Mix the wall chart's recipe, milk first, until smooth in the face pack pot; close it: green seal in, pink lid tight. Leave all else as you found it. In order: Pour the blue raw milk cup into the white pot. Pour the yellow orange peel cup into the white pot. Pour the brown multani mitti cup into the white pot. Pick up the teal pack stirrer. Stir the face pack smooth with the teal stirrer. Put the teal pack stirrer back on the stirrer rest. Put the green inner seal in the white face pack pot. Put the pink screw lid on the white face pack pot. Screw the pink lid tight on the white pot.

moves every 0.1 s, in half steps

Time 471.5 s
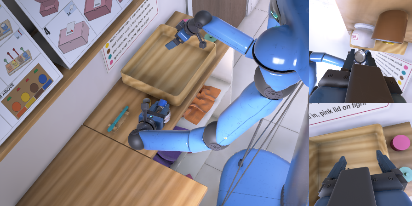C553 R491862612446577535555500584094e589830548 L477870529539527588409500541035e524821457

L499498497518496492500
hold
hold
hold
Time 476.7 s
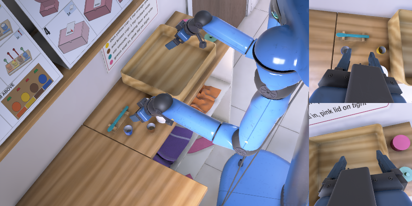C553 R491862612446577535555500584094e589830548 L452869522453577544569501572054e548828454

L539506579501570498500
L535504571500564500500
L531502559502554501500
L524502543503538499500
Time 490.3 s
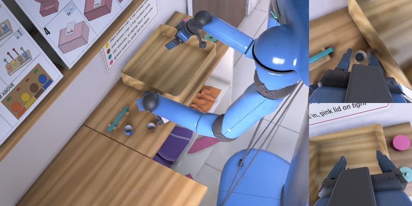C553 R491862612446577535555500584094e589830548 L458884546482577562596500528054e533823465

L505472487
L507452477
L511440466500498500500
L513442449500482500500
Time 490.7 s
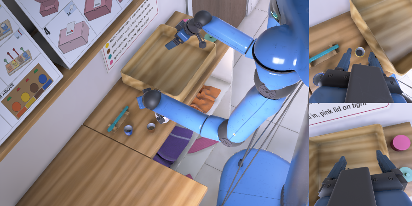C553 R491862612446577535555500584094e589830548 L460873540480577561595500531054e537825461

L515456431500462500500
L521476412500444500500
L524494398500434500500
L524504402502438501500
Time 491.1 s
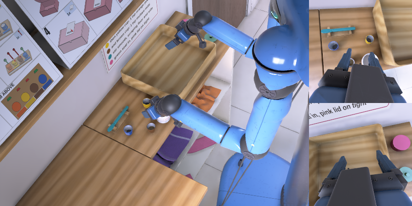C553 R491862612446577535555500584094e589830548 L464869520457577548574500567054e554829450

L522506414502446501500
L515506439500462500500
L508504462498478499500
L503502482500490500500
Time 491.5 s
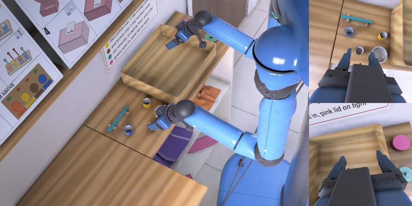C553 R491862612446577535555500584094e589830548 L467870508447577536556500583054e565829443

L500502494500496500500
hold
hold
hold
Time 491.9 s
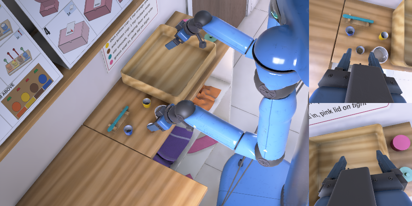C553 R491862612446577535555500584094e589830548 L467870508446577536555500583054e565829443

hold
hold
hold
hold
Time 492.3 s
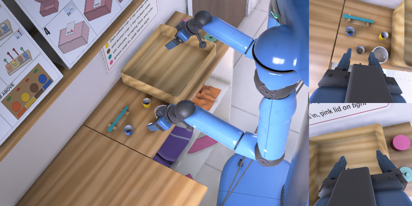C553 R491862612446577535555500584094e589830548 L467870508447577536555500583054e565829443

hold
hold
hold
hold
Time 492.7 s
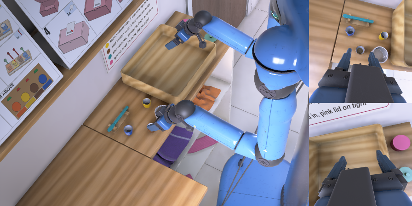C553 R491862612446577535555500584094e589830548 L467870508447577536555500583054e565829443

hold
hold
L499514504
L493528506
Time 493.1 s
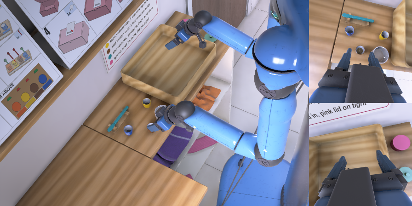C553 R491862612446577535555500584094e589830548 L467872509447577536555500583054e565829443

L488540508
L485548511
L482544514
L482536513
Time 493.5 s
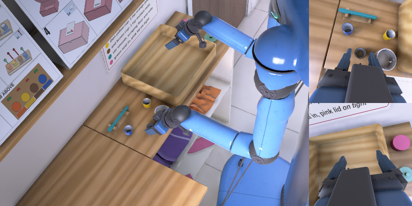C553 R491862612446577535555500584094e589830548 L463882511447577536555500583054e561830445

L488524508
L492512505
hold
hold
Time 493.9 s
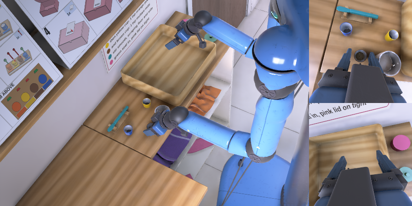C553 R491862612446577535555500584094e589830548 L462884512446577536555500583054e559830447

hold
hold
L500500500500500500479
hold
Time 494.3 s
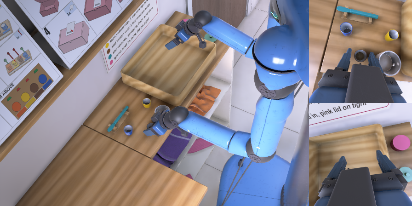C553 R491862612446577535555500584094e589830548 L462884512447577536555500583054e559830447

hold
hold
hold
hold
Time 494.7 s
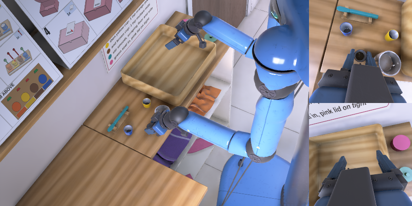C553 R491862612446577535555500584094e589830548 L462884512447577536555500583036e559830447

L500498500
L502488501500500500496
L503472503500498500500
L508450507500490494500
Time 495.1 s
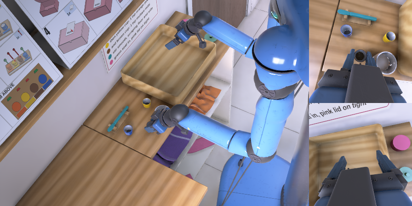C553 R491862612446577535555500584094e589830548 L462880513446577535554499584036e559830447

L512434513501478485500
L516432519502466477500
L519440524502458473500
L521452525502454471500
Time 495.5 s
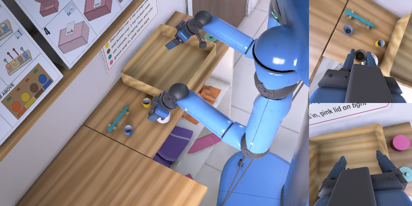C553 R491862612446577535555500584094e589830548 L466866517452585523529491595036e555829451

L522462526503454469500
L524472526503454469500
L523480524503454469500
L523488524503454469500
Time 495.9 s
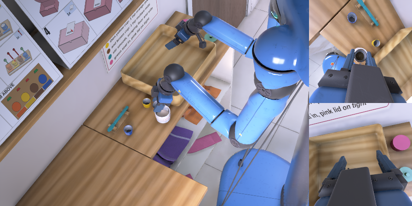C553 R491862612446577535555500584094e589830548 L471861522467594511491485599036e546827460

L525494524503454469500
L524502526503454469500
L523508524502454471500
L523514524502454471500
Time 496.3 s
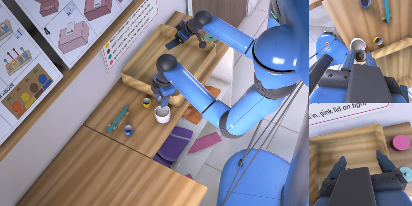C553 R491862612446577535555500584094e589830548 L476862528486599505455490589036e539824468

L522520521504456472500
L517524517504460474500
L513526511502466477500
L508522507502476484500
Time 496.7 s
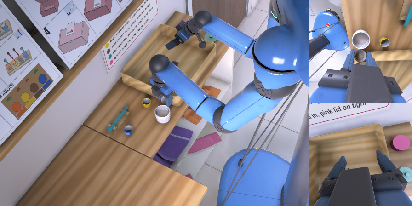C553 R491862612446577535555500584094e589830548 L480867531504600505431499572036e534822472

L505516504501486492500
L502506501501494496500
hold
hold
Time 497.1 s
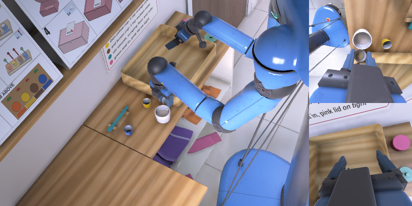C553 R491862612446577535555500584094e589830548 L480869531506600506427501569036e533821473

hold
hold
hold
hold
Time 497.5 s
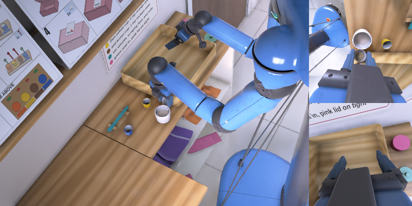C553 R491862612446577535555500584094e589830548 L480869531506600506428501569036e533821473

hold
hold
hold
hold
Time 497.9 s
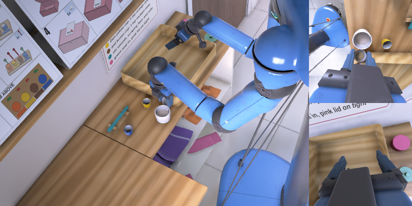C553 R491862612446577535555500584094e589830548 L480869531506600506428500569036e533821473

hold
L499500502507496494500
L497500501516490487500
L496500500526486478500
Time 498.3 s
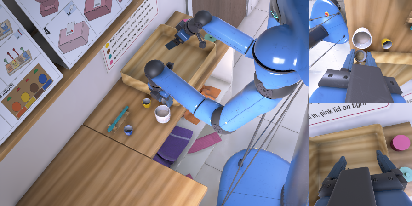C553 R491862612446577535555500584094e589830548 L480869532511599512425500566036e532821471

L494502500534482472500
L492502499538478472500
L494502498540478473500
L494502498540480474500
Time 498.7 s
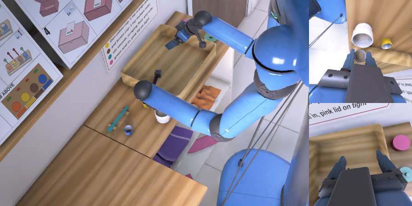C553 R491862612446577535555500584094e589830548 L478870531528585545415500553036e530822465

L494502498542480475500
L495504496543478478500
L495504496544478480500
L495502496544480480500
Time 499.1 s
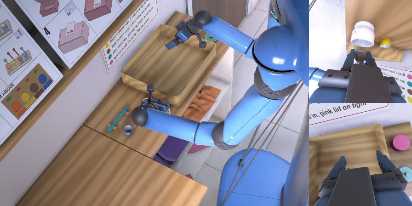C553 R491862612446577535555500584094e589830548 L477870531531564570408500540036e532824458

L495500496545480483500
L495496496546480485500
L498496495546478485500
L498496495545478487500
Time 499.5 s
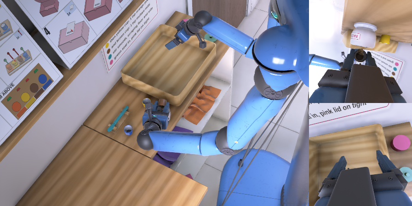C553 R491862612446577535555500584094e589830548 L476870530522528593403500523036e534825454

L498494495547480490500
L498486493546480492500
L498480493541482494500
L500480496529486496500
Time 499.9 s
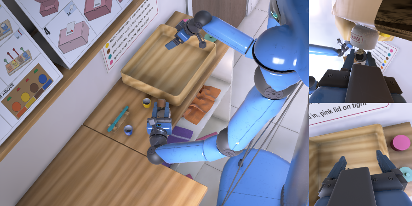C553 R491862612446577535555500584094e589830548 L475867528509496599400500509036e535826453

L499482497518492498500
L500488500509496499500
hold
hold
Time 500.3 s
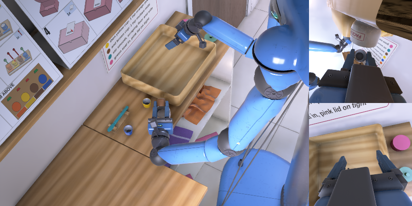C553 R491862612446577535555500584094e589830548 L475865528506490599400500506036e536826453

hold
hold
hold
hold
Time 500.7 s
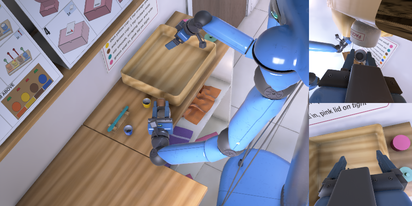C553 R491862612446577535555500584094e589830548 L475865528506490599400500506036e536826453

hold
hold
hold
hold
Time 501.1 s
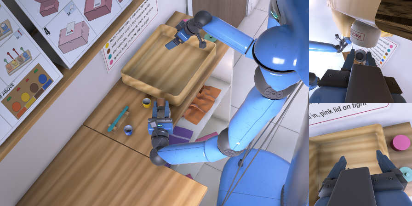C553 R491862612446577535555500584094e589830548 L475865528506490599400500506036e536826453

hold
hold
hold
hold
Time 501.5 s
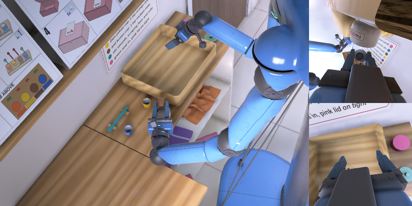C553 R491862612446577535555500584094e589830548 L475865528506490599400500506036e536826453

hold
hold
hold
hold
